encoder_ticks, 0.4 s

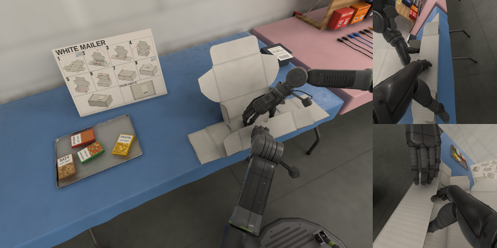R joints 69 15 -83 58 99 -52 -52, 544 13 776, 1 1 -100, 12 99 1, 91, tips 15 -6 125, 21 97 126, 4 102 124, -12 100 122, -28 100 104. L joints 22 35 -39 116 33 -64 -18, 434 119 788, 30 14 -94, -49 87 -3, 96, tips 15 27 114, 21 -120 115, 3 -122 116, -13 -122 112, -28 -117 92. Torso joints 283. Base. Camera 141 470 1454, 60 -20 -77, -39 -92 -6
2833,2214,1108,2707,3177,1459,1453,91,15,-6,125,21,97,126,4,102,124,-12,100,122,-28,100,104,2297,2445,1608,3373,2421,1321,1843,96,15,27,114,21,-120,115,3,-122,116,-13,-122,112,-28,-117,92,283,0,0,2048

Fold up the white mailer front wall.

2827,2211,1105,2698,3176,1458,1446,76,16,-2,126,21,98,126,4,99,125,-12,100,122,-28,100,105,2301,2439,1682,3481,2437,1194,1997,96,15,20,119,21,-102,125,4,-102,125,-13,-101,121,-28,-103,103,283,0,0,2048
